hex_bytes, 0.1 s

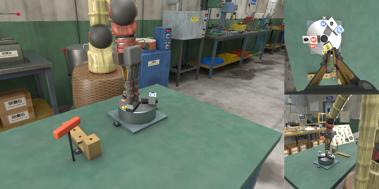R -35 273 586, 8 100 -1, 68 -6 -73, 9. Camera 388, 1 41 91, 100 -2 0

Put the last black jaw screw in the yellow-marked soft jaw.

7FE7FC7FE800800800D42
